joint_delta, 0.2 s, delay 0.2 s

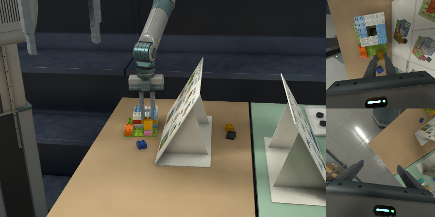R joints 110 5 -97 56 -70 97 -129, 713 -5 1376, 0 0 -100, 0 100 0, 128. L joints 24 87 -82 128 44 -51 22, 250 471 902, 0 0 -100, 59 81 0, 25. Torso joints 925. Base. Camera 1545 -321 1604, -76 51 -40, 56 83 -2

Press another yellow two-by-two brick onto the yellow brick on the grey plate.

L501500501500503500498510 B500500500
